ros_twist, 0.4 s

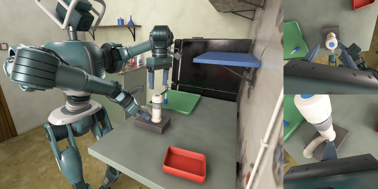R 386 117 959, 43 57 -71, 80 -60 0, 0. L 411 160 1112, 0 0 -100, -21 -98 0, 70. Base. Camera 756 -373 1308, -59 72 -36, 77 64 0

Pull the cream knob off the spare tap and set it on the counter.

right_twist: {linear: {x: 0.000, y: 0.000, z: 0.000}, angular: {x: 0.00, y: 0.00, z: 0.00}}
right_gripper: {position: 0.000}
left_twist: {linear: {x: 0.000, y: 0.000, z: -0.032}, angular: {x: 0.00, y: -0.02, z: -0.67}}
left_gripper: {position: 0.070}
cmd_vel: {linear: {x: 0.000, y: 0.000}, angular: {z: 0.000}}
